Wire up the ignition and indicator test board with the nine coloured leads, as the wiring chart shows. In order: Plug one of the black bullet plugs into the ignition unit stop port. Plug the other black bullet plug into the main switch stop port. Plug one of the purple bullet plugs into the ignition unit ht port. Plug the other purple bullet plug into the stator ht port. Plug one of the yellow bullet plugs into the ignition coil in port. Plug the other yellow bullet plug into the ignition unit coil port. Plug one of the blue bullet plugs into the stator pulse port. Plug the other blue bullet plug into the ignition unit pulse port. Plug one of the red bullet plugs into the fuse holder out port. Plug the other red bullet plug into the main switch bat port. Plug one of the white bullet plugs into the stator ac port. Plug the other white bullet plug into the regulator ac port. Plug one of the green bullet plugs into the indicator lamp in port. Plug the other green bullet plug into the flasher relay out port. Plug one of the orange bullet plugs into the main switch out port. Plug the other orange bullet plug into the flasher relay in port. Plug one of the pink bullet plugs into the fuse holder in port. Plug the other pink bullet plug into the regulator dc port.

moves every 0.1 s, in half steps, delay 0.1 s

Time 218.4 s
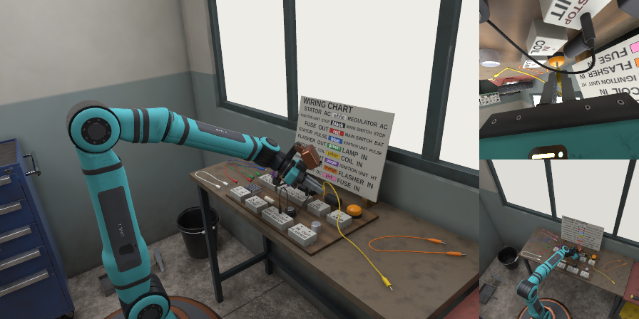C523 R554639507578557473533500595009

hold
hold
hold
hold
hold
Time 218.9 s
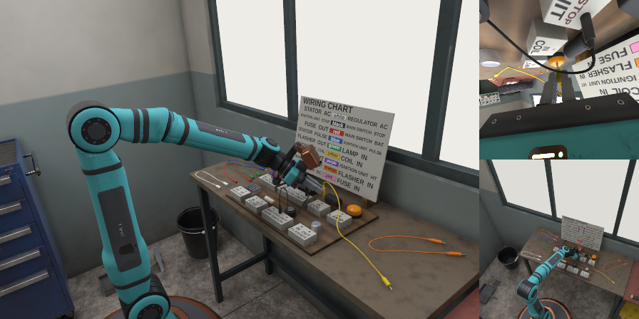C523 R554639507578557473533500595009

hold
hold
hold
hold
hold
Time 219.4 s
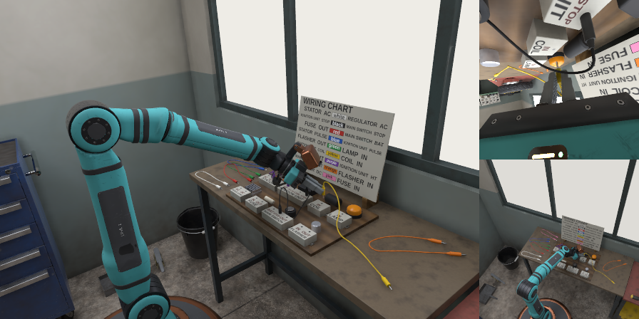C523 R554639507578557473533500595009

hold
hold
hold
hold
hold
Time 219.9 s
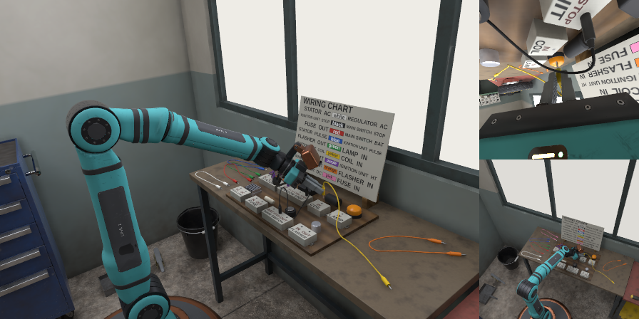C523 R554639507578557473533500595009

hold
hold
hold
hold
hold
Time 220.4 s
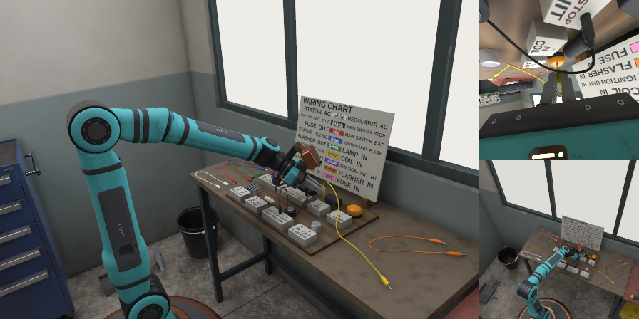C523 R554639507578557473533500595009

hold
hold
hold
hold
hold
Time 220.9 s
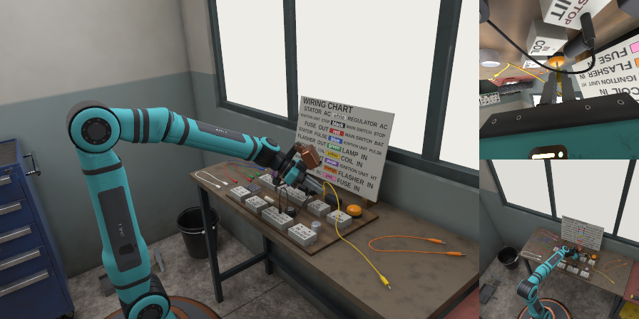C523 R554639507578557473533500595009

hold
hold
hold
hold
hold
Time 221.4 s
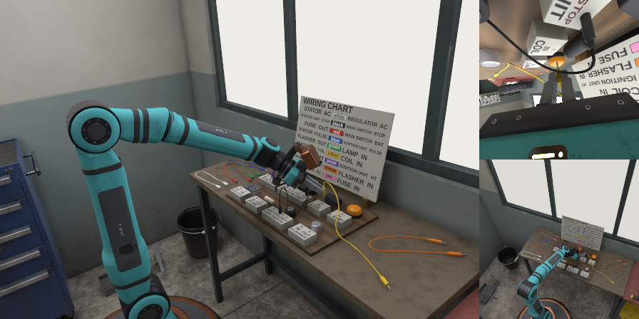C523 R554639507578557473533500595009

hold
hold
hold
hold
R494510500499500498500
R490520501
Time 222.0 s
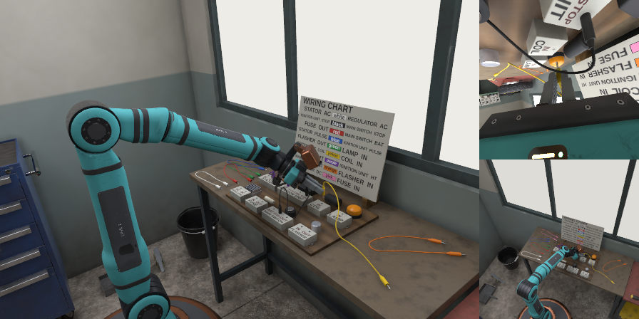C523 R554639507578557473533500595009

R490526501
R492526503
R494524502
R496526499
R497524499
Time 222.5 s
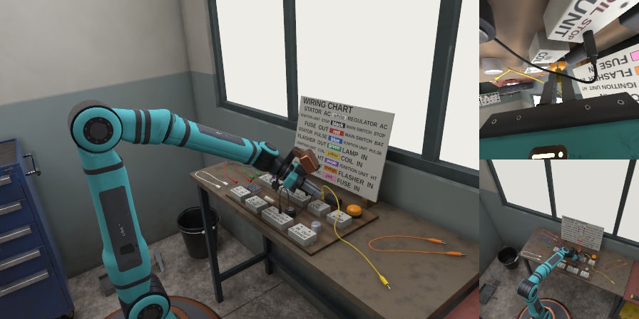C523 R553643508578556473533500595009

R497524499
R497524499
R499524498
R499520498
R499516498
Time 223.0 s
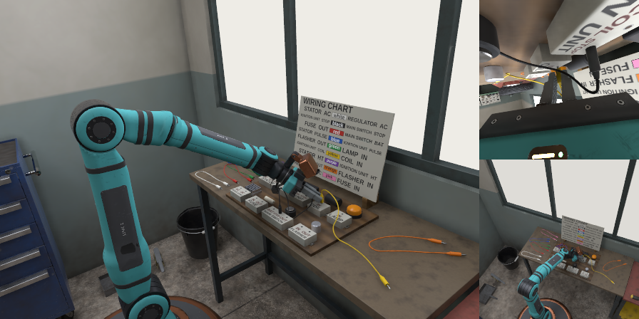C523 R553647508579555473532500595009

R499504498
R499496498
hold
hold
hold
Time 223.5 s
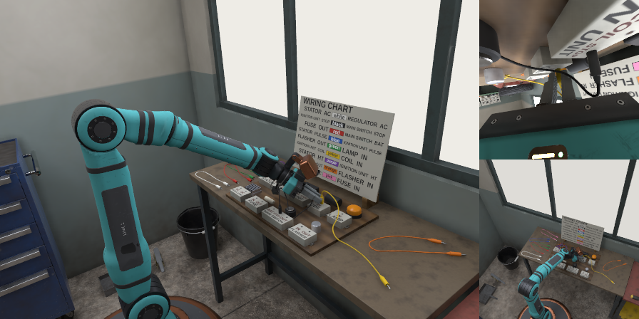C523 R553647508578556473533500595009

R497496499
hold
hold
R497496499499500498511
hold
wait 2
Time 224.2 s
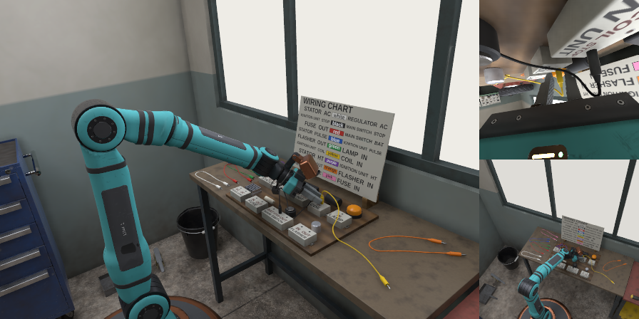C523 R553647508578556473532500595020

R489484504
R474460509
R465424510
R468388507501498502500
R483378493503494509500
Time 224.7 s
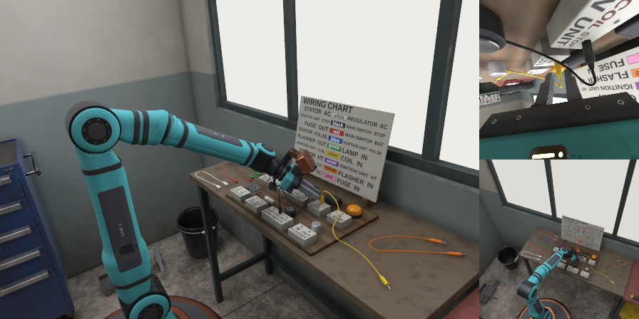C523 R550642509578556473532500595020

R498392475508488523500
R509422459511480532540
R517454448511476541540
R519476444510472541540
R520492443509468543530
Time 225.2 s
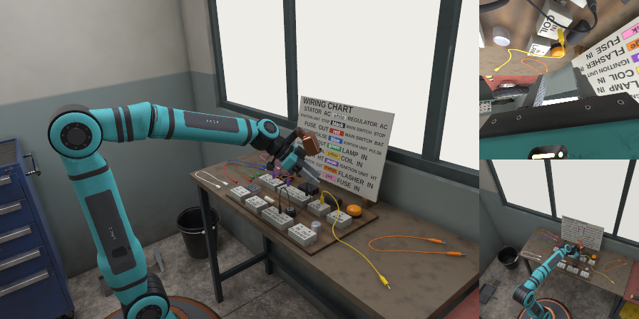C523 R551625502568571484522501598068

R520500444507466541500
R520502443506464542500
R520504443503464540500
R521504444502462540500
R522504443500462540500
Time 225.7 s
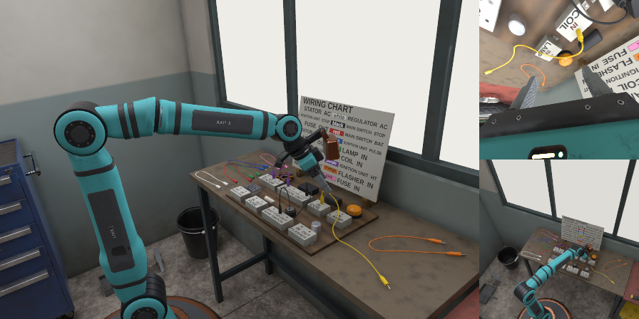C523 R555626493550586498502501600080

R520504444498460538500
R519504443496460538500
R520504444494458536500
R519502444493458533500
R520502445491456533500
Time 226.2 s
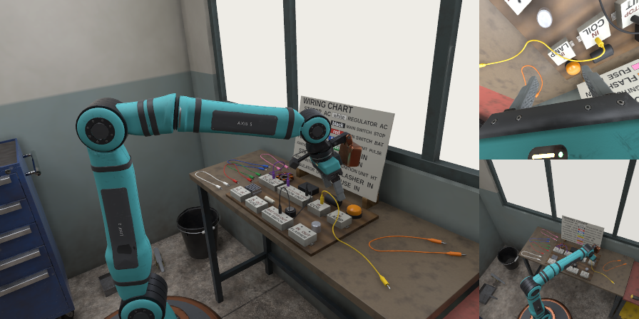C523 R559628481525597507474500596080

R519502447488456530500
R518502447486454529500
R517502447485454526500
R517500446485454526500
R517500448485454524500
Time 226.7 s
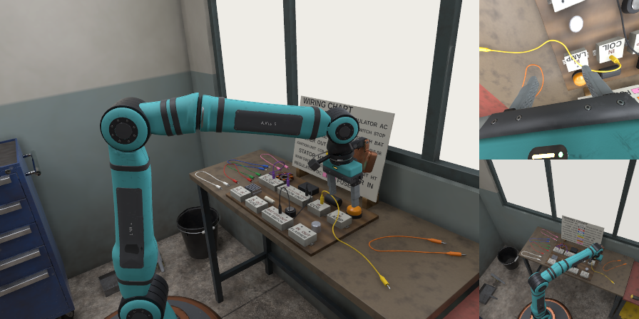C523 R563628472507600504449500586080

R516500449483452523500
R517500448483452520500
R516500449483452517500
R517500450482452516500
R515500452481450512500
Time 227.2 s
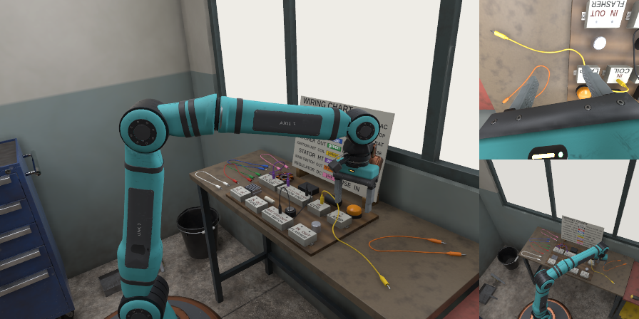C523 R566629463494600493425500567080

R515500453481450511500
R514500452481448511500
R515498453482448509500
R515498453481448508500
R514498454483448506500
